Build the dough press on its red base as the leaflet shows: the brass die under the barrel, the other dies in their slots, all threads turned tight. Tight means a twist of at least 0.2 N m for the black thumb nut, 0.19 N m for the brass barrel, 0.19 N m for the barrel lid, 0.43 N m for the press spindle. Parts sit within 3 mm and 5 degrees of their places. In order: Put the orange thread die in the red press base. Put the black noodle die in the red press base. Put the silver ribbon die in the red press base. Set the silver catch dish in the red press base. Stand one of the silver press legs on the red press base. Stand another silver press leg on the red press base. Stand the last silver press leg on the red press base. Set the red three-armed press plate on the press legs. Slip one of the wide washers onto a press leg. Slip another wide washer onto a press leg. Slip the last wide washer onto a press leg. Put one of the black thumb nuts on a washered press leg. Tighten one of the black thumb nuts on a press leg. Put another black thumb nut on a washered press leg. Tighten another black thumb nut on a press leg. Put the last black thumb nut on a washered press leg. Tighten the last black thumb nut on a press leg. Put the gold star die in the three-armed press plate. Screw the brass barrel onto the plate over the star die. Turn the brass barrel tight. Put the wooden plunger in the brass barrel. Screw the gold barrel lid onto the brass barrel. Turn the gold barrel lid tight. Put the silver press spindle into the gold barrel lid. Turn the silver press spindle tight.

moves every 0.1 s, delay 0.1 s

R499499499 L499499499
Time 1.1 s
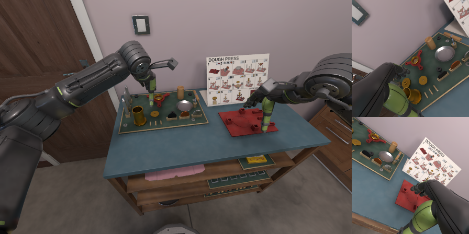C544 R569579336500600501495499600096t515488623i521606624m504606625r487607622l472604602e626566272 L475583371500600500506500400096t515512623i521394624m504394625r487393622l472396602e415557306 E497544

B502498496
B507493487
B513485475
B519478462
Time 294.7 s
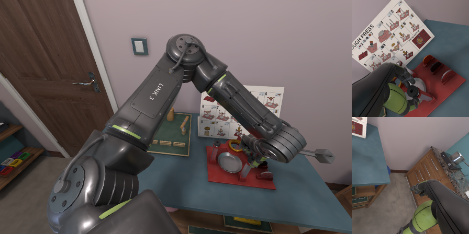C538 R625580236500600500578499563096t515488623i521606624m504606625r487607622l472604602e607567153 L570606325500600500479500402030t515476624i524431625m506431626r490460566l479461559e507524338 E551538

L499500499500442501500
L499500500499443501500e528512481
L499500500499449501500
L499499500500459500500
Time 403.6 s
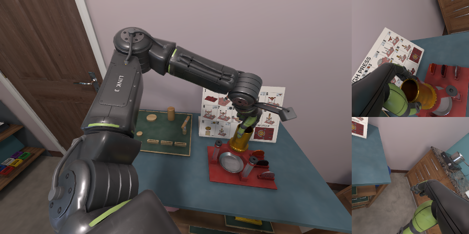C538 R625580236500600500578499563096t515488623i521606624m504606625r487607622l472604602e607568153 L564587342498600501418499443048t516485624i524422625m505421625r490457556l478458551e472522347 E551538

L499498499500540499500
L499498499500539499500e493533511
L499498499500539500500e501537511
L499498500500541500500t500477496m501509498
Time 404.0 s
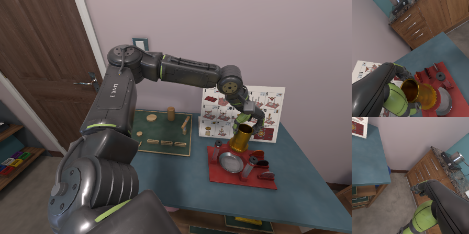C538 R625580236501600500578499563096t515488623i521606624m504606625r487607622l472604602e607568153 L564587342499600502400499501048t516485624i524422625m505421625r490457556l478458551e465533352 E551538

L499498500500544500500
L499498499500546500500
L498499499500550500500
L498499499500553500500e544506496
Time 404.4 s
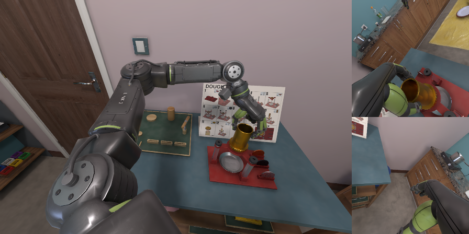C538 R625580236501600500578499563096t515488623i521606624m504606625r487607622l472604602e607568153 L564587342500600502421499561048t516485624i524422625m506421625r490457556l478458551e472543354 E551538

L498499500501555501500
L499499500501556501500
L499499500500556501500e556499481
L498499500501555501500
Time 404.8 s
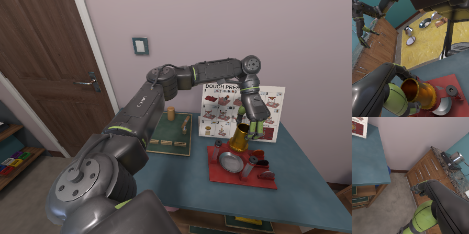C538 R625580236501600500578499563096t515488623i521606624m504606625r487607622l472604602e607568153 L564587343502600501490499600048t516484624i524421625m506421625r490457556l478458551e492546351 E551538

L498499499501547501500e540486478
L498499499501538502500e531473477
L498499500502534501500e527467475
L498498500502533501500e524469473
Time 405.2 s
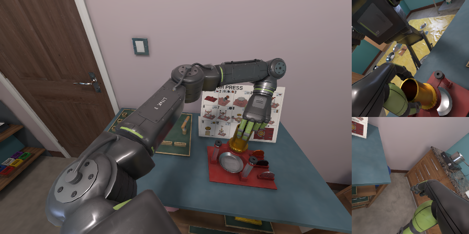C538 R625581236500600500578500563096t515488623i521606624m504606625r487607622l472604602e607568152 L564587342503600498557500582048t516485624i524421625m507421625r490457556l478458551e509540342 E551538

L498498500502533501500e521475475
L498498501501527501500e515485482
L498498501501514501500
hold
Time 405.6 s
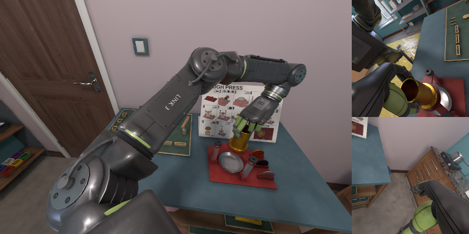C538 R625580236501600500578499563096t515488623i521606624m504606625r487607622l472604602e607568153 L564587343502600498587499548048t516485624i524421625m507421625r490457556l478458551e516529333 E551538

hold
hold
L498500500t500488498i499506499m500506498
Lt500499500i500501500m500501500
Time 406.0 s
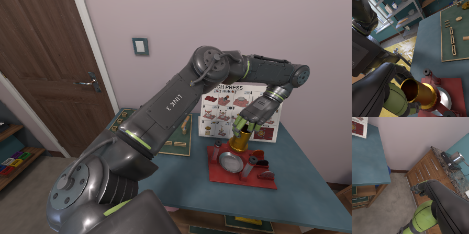C538 R625580236500600500578499563096t515488623i521606624m504606625r487607622l472604602e607568153 L564587343502600499589499545048t515484624i524421625m506420625r490457556l478458551e517529332 E551538

Lt500502500i500498500m500498500
L498499500500498500500t500504500i500496500m500496500
L498499500500488501500t500508500i500493500m500493500r500501502l500501501
L498500500501475501500r500502504e494512511
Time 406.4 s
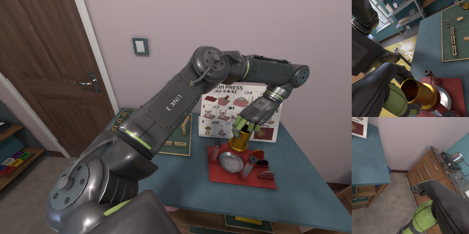C538 R625580236500600500578499563096t515488623i521606624m504606625r487607622l472604602e607568153 L564587343501600499587499549055t515488624i524418625m507417625r490457556l478458551e517529333 E551538

L498500500501460500500t500503500i500497500m500498500l500502505e483517521
L498499501500448500500r500501506l500501504
L498499501500443500500e462508526
L498499499500443500500r500500504l501500502e451510528
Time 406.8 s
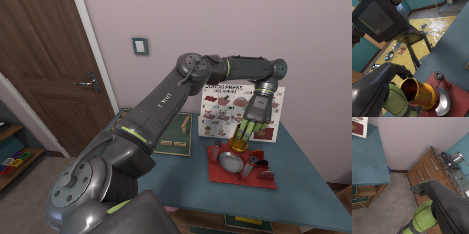C538 R625580236500600500578500563096t515488623i521606624m504606625r487607622l472604602e607568153 L564587343500600501540499592064t515493624i524414625m507414625r490459562l478460556e509534340 E551538

L498498499500442499500e443510526
L498498500500442499500r500500502l500500502
L499498500500442498500l500500502
L499498499500443498500e449486504
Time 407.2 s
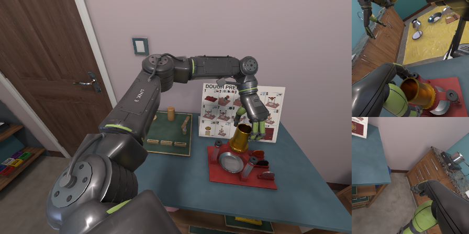C538 R625580236500600500578499563096t515488623i521606624m504606625r487607622l472604602e607568152 L564588343498600501455498589064t515493624i524414625m507414625r490459565l478460558e487536350 E551538

L499498498500448498500r500500501
L499498498500453498500l500500501e471476493
L499499499500458499500
L499498499500462499500
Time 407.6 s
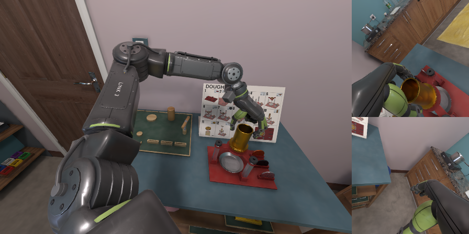C538 R625580236501600500578499563096t515488623i521606624m504606625r487607622l472604602e607568153 L564587343499600500406499533064t515493624i524414625m507414625r490459566l478460559e469529350 E551538

L500499499500465499500
L500499499500467500500e510458476
L499499499500468500500e514465478
L499498499500469500500e511481487
